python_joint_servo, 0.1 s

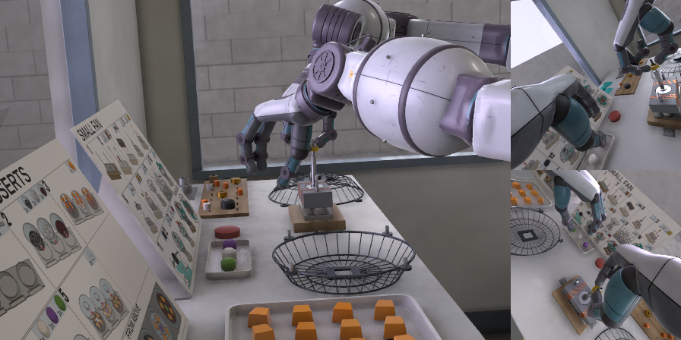R joints 135 50 -90 121 79 -70 46, 666 -80 148, -13 -4 -99, 86 49 -13, 4, tips 25 40 133, 27 74 135, 9 55 81. L joints 116 59 -76 120 66 -43 26, 744 97 146, 25 -24 -94, -69 64 -35, 40, tips 22 -28 153, 30 -88 154, 6 -88 154. Torso joints 278. Base. Camera 707 1263 386, 5 -98 -20, -100 -4 -5
right.servo_j([2.352, 0.868, -1.567, 2.113, 1.380, -1.227, 0.796])
right.gripper.move(0.004)
right.move_thumb(0.025, 0.040, 0.133)
right.move_index(0.027, 0.074, 0.135)
right.move_middle(0.009, 0.055, 0.081)
left.servo_j([2.020, 1.024, -1.327, 2.090, 1.159, -0.750, 0.446])
left.gripper.move(0.040)
left.move_thumb(0.022, -0.028, 0.153)
left.move_index(0.030, -0.088, 0.154)
left.move_middle(0.006, -0.088, 0.154)
torso.move(0.278)
base.move(0.000, 0.000, 0.000)

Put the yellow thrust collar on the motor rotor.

right.servo_j([2.345, 0.870, -1.566, 2.114, 1.373, -1.223, 0.797])
right.gripper.move(0.000)
right.move_thumb(0.024, 0.042, 0.132)
right.move_index(0.028, 0.071, 0.134)
left.servo_j([2.022, 1.024, -1.326, 2.090, 1.161, -0.751, 0.445])
torso.move(0.277)
